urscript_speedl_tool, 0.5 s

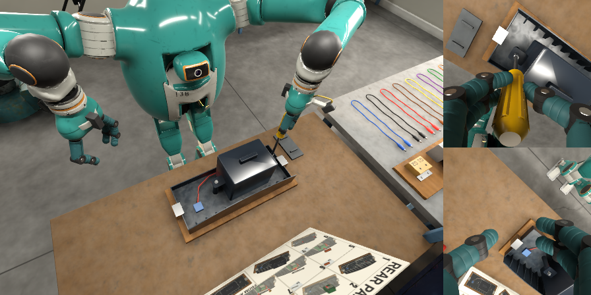R -252 447 281, 0 100 0, 30 0 95, 40, tips 0 -29 145, 12 28 147, -12 28 146. L 209 477 394, 0 100 -1, -51 -1 -86, 12, tips 0 13 143, 12 -12 144, -12 -18 146. Base. Camera 742, 5 83 55, 100 -6 0

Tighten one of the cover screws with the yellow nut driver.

speedl(in_tool([0.000, 0.000, 0.000, 0.00, 0.00, 0.00]), a=5) # right
rq_move(174) # right
set_thumb([0.000, 0.000, 0.000]) # right
set_index([0.000, 0.000, 0.000]) # right
set_middle([0.000, 0.000, 0.000]) # right
speedl(in_tool([-0.005, 0.002, 0.000, -0.02, 0.00, 2.21]), a=5) # left
rq_move(255) # left
set_thumb([0.000, 0.001, 0.002]) # left
set_index([0.000, -0.002, 0.002]) # left
set_middle([0.000, 0.000, 0.000]) # left
set_base([0.000, 0.000, 0.000])
